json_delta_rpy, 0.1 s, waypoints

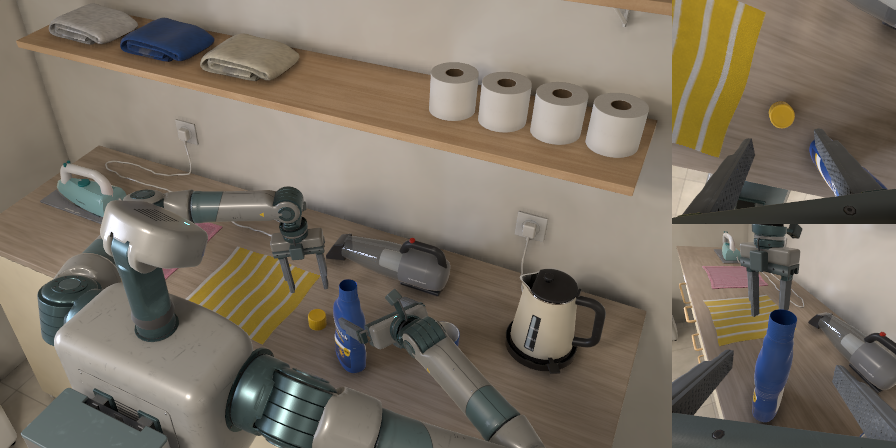R 543 -134 245, 50 71 -49, 83 -56 4, 128. L 638 91 154, 3 -14 -99, 46 -88 13, 77. Camera -456 -631 1402, 68 39 -63, 47 -88 -4

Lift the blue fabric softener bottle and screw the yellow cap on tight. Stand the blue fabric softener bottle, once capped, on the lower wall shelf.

{"right": {"position": {"x": -6.6, "y": 4.7, "z": -43.9}, "rotation": {"roll": 1.1, "pitch": 1.6, "yaw": -1.7}}, "left": {"position": {"x": 20.3, "y": 2.7, "z": -49.0}, "rotation": {"roll": 7.7, "pitch": 1.6, "yaw": 5.8}}}
